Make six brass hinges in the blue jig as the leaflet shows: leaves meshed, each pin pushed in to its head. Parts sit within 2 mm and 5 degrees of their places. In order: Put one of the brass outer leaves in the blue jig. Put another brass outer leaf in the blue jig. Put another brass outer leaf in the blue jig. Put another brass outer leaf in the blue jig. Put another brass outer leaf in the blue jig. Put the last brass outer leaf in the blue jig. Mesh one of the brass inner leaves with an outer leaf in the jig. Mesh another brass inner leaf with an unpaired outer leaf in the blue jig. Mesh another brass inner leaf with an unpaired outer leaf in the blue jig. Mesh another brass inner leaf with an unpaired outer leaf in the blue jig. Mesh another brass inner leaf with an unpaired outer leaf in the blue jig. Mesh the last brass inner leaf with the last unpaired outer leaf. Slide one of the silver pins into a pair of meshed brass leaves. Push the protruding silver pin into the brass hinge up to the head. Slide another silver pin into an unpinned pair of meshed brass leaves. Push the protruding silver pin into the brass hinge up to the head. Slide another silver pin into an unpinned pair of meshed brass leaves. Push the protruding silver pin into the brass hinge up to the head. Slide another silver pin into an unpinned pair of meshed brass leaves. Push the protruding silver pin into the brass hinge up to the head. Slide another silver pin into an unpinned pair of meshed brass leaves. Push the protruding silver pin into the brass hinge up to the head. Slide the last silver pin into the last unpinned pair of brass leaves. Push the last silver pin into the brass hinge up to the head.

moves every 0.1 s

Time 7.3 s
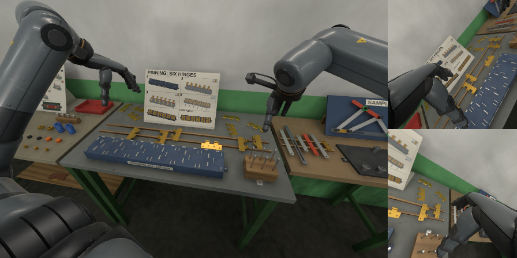C538 R564571350500600500554500584096t517487622i529606624m506607625r482607621e600532255 L441553361500600501446501416096t517513622i529394623m506393625r482393621e389568289 E533539

hold
Lm500502500
Lm500519499r501511501
Lm500544486r504542495
Li500501500m500555464r505563468
Lm500542457r504552450
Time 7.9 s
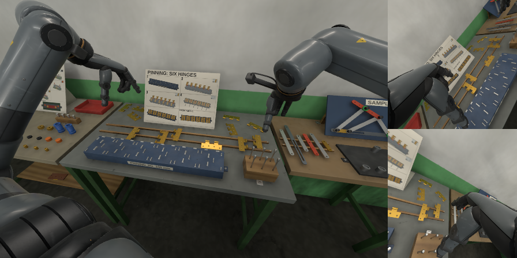C538 R564571350500600500554500584096t517487622i529606624m506607625r482607621e599532255 L440553361500600501446501416076t517513622i529395624m506446601r487449604e389568289 E533539

Lm500519469r501525456
hold
Lm500502494r500501493
Lm500500495r500499495
Rm500498500
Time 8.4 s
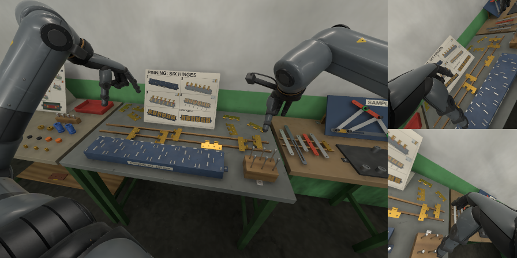C538 R564571350500600500554500584096t517487622i529606624m506607625r482607621e599532255 L440553361500600501446501416071t517513622i529395624m506456576r487460568e389568289 E533539

Rm500481499r501490501
Rm500456486r504458495
Ri500499500m500445464r505437468
Rm500458457r504448448
Rm500481469r501476454
